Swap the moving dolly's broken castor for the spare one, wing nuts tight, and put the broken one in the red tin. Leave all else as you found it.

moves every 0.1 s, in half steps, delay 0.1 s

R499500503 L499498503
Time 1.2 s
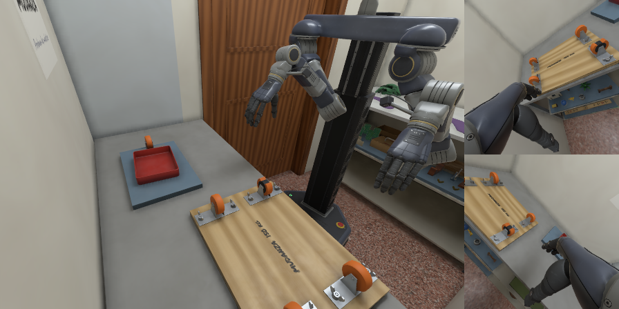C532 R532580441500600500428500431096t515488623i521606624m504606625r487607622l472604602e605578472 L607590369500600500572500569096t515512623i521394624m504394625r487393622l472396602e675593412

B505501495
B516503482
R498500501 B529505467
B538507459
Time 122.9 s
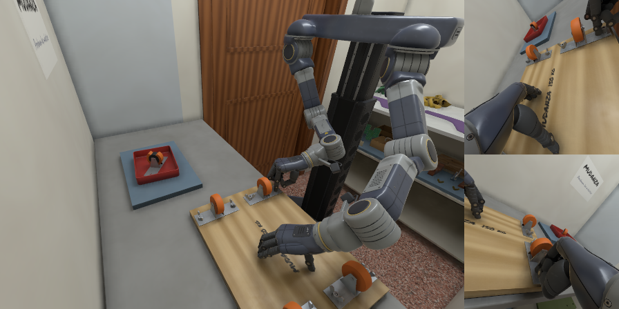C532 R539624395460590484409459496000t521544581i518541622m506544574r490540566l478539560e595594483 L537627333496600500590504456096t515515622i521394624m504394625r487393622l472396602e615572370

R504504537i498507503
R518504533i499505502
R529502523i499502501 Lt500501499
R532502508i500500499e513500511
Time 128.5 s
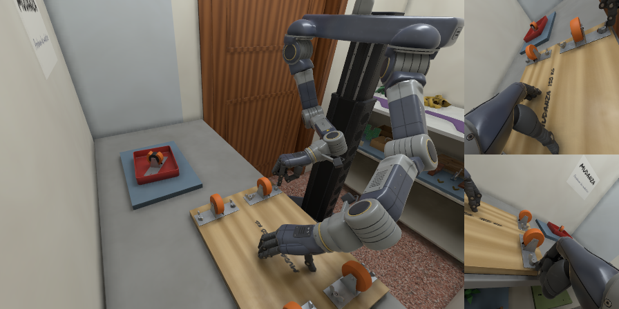C532 R543624403460590484409459496000t521543580i519539621m506544574r490540566l478539560e595598490 L537627333496600501590504456096t515515621i521394624m504393624r487393622l472396602e615573370

R466468510i499507503 Lm497493501
R484452509
R497458506i498512505
R504480500i499505502 Lm497495501
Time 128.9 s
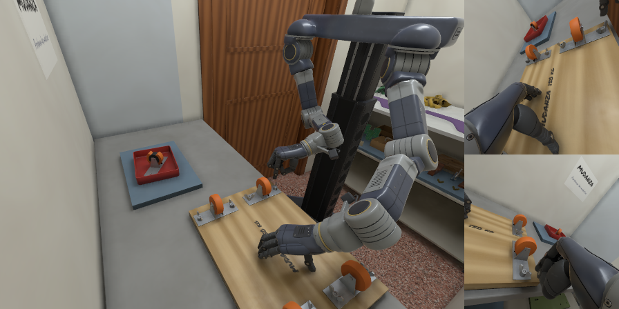C532 R540616404460590484409459496000t521543581i518545624m506544574r490540566l478539560e595598490 L537627333496600500590504456096t515515621i521394624m504393625r487393622l472396602e615572370

Ri499502501
hold
hold
hold
Lm498495500
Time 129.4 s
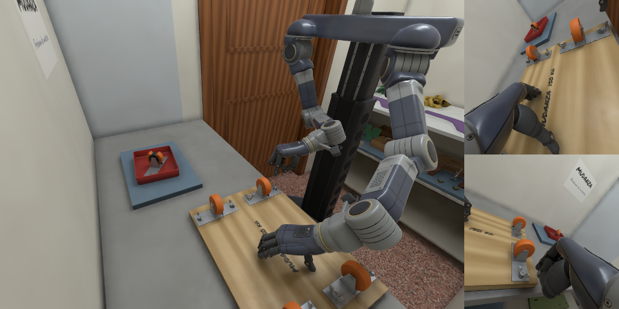C532 R541615404460590484409459496000t521544581i517547624m506544574r490540566l478539560e595598490 L537627333495600501590504456096t515515621i521394624m504393626r487393622l472396602e615573370

R501502497
hold
hold
hold
R495486487500490500500 Lm497496500
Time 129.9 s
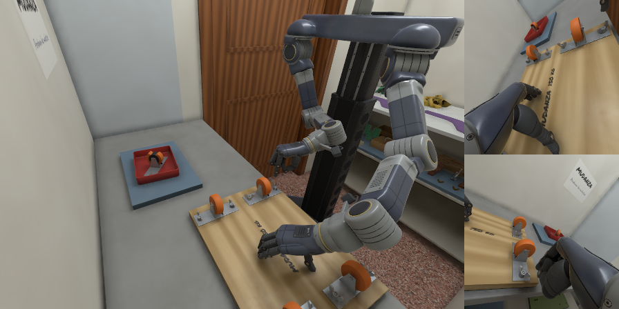C532 R541615404460590484409459496000t521544581i517548624m506544574r490540566l478539560e596598490 L537627333495600501590504456096t515515621i521394624m504392625r487393622l472396602e615573370

R491472475502480499500
R483468470502474499500
R481468469501468497500
R479476475501464497500 Lm498497501
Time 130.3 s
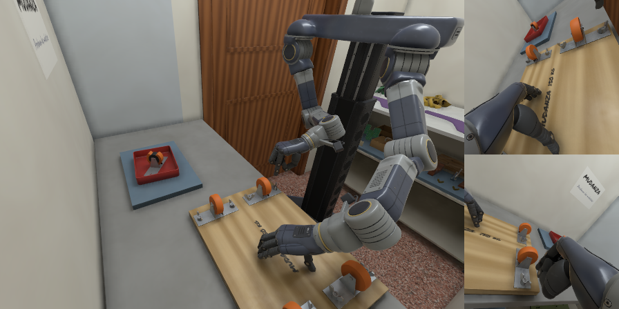C532 R539610399463590479411459481000t521544581i517548624m506544574r490540566l478539560e594598489 L537627333496600501590504456096t515515621i521394624m504393625r487393622l472396602e615573370

R479486482502464499500 Lt500501500
R477494488502464499500
R476500490502464499500
R477500492502464499500
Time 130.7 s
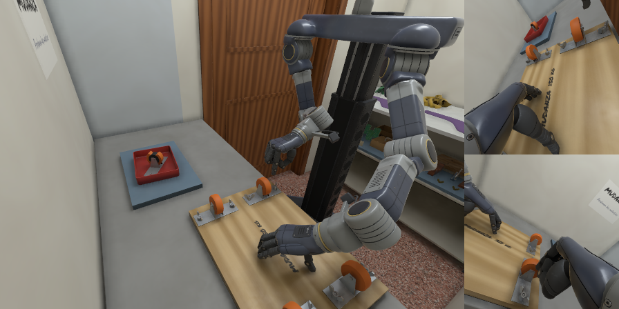C532 R535607395471591471419461457000t521544581i517548624m506544574r490540566l478539560e590600492 L537627333496600501590504456096t515516621i521394624m504393625r487393622l472396602e615573370

R477500492502464499500
R478500489501464497500 Lm498497501
R478500489501464497500
R476500490500464500500 Lm498498502
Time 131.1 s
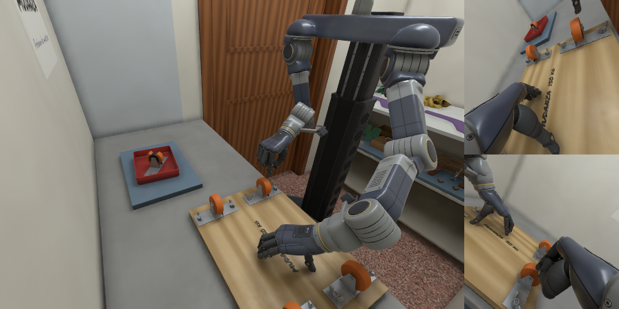C532 R532606393479592467431462438000t521544581i517548624m506544574r490540566l478539560e586601493 L537627333496600501590504456096t515516621i521394624m504393625r487393622l472396602e615573370

R476502490502464499500
R476500490502464499500 Lt499500499
R478500489502464499500 Lm497498501
R478500489501464497500
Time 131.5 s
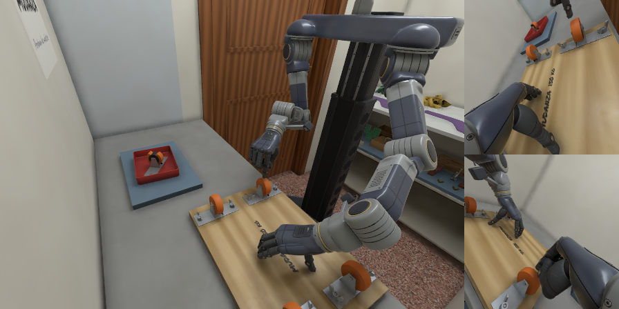C532 R527606390489592464450463421000t521544581i517548624m506544574r490540566l478539560e581601490 L537627333495600501590504456096t515516621i521394624m504393625r487393622l472396602e615573370

R478500489501464497500e475486463 Lt499501500
R477502488502464499500
R479506487502464499500
R478508485502464499500
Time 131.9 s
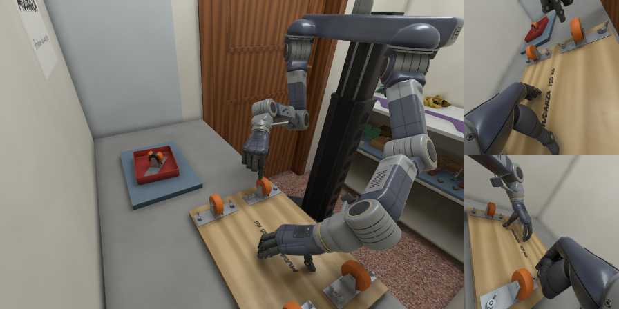C532 R523606388500593463473465410000t521544581i517548624m506544574r490540566l478539560e575599483 L537627333495600501590505456096t515516621i521394624m504393625r487393622l472396602e616573370

R477512483502464499500
R477514483501464497500
R478514485501464497500
R477514483502464499500
